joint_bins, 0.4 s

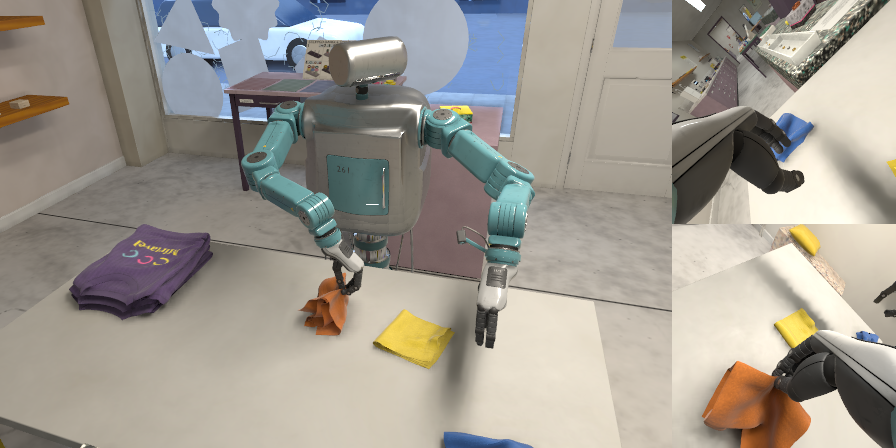R joints 87 -2 -84 58 89 -69 -31, 522 77 893, -1 -24 -97, 3 97 -24, 0, tips 15 47 122, 23 56 125, 4 56 125. L joints 81 45 -56 56 64 -64 5, 679 428 968, 0 1 -100, -100 0 0, 39, tips 15 -20 124, 21 -74 125, 4 -75 126. Torso joints 277. Base. Camera 1458 420 1618, -82 -31 -48, -33 94 -4

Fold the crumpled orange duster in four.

121 112 126 107 124 134 121 0 128 128 128 128 128 128 128 128 128 128 128 128 128 128 128 128 105 128 128 128 128 128 128 128 128 128 128 128 128 128
